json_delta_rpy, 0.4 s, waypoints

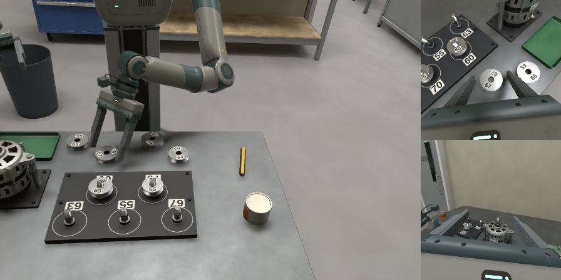R 515 -405 257, 97 21 -7, 20 -97 -12, 128. L 610 -156 33, 37 -39 -85, -72 -69 0, 93. Camera 1419 -130 718, -73 27 -63, 28 96 8

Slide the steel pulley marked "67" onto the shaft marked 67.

{"right": {"position": {"x": 0.1, "y": 0.0, "z": 0.0}, "rotation": {"roll": -0.1, "pitch": -0.1, "yaw": 0.0}}, "left": {"position": {"x": 0.5, "y": 0.5, "z": -13.8}, "rotation": {"roll": -0.1, "pitch": 0.0, "yaw": 0.0}}}
